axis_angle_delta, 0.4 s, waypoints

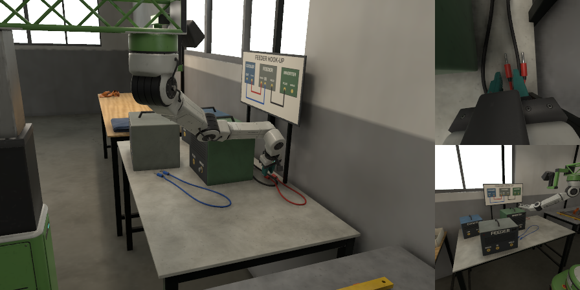R 928 339 46, 17 49 -85, 96 10 24, 26. Base. Camera 145 -1030 655, 34 89 -29, 94 -35 3

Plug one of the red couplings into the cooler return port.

position: 0.3 0.6 -3.1; rotation: -0.47 0.55 0.69 0.6
base: 0.0 0.0 0.0
